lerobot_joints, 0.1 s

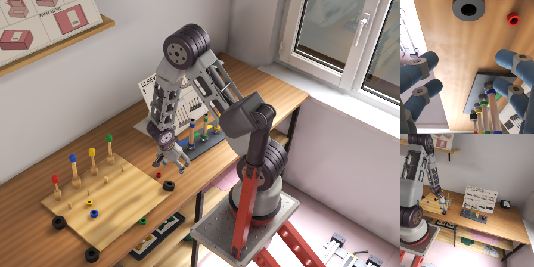R joints -8 38 134 -69 24 71, 638 -45 124, 3 -38 -92, 100 8 0, 62, tips 18 -39 147, 18 39 146, -18 39 147, -18 -39 147. Torso joints 475. Base. Camera -217 962 1425, 45 -61 -65, -77 -64 6
{"j1.pos": -7.6, "j2.pos": 38.3, "j3.pos": 133.9, "j4.pos": -69.1, "j5.pos": 24.2, "j6.pos": 70.6, "grip.pos": 49, "thumb_x.pos": 18.2, "thumb_y.pos": -38.9, "thumb_z.pos": 146.7, "index_x.pos": 18.4, "index_y.pos": 38.9, "index_z.pos": 146.5, "middle_x.pos": -18.4, "middle_y.pos": 39.4, "middle_z.pos": 146.5, "ring_x.pos": -18.4, "ring_y.pos": -39.0, "ring_z.pos": 146.7, "t1.pos": 475.1, "forward.pos": 0.0, "left.pos": 0.0, "turn_left.pos": 0.0}

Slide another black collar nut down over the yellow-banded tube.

{"j1.pos": -13.0, "j2.pos": 42.8, "j3.pos": 131.6, "j4.pos": -70.6, "j5.pos": 25.4, "j6.pos": 81.2, "grip.pos": 49, "thumb_x.pos": 18.2, "thumb_y.pos": -39.1, "thumb_z.pos": 146.7, "index_x.pos": 18.4, "index_y.pos": 39.2, "index_z.pos": 146.5, "middle_x.pos": -18.4, "middle_y.pos": 39.8, "middle_z.pos": 146.5, "ring_x.pos": -18.4, "ring_y.pos": -39.0, "ring_z.pos": 146.7, "t1.pos": 475.0, "forward.pos": 0.0, "left.pos": -0.1, "turn_left.pos": 0.0}
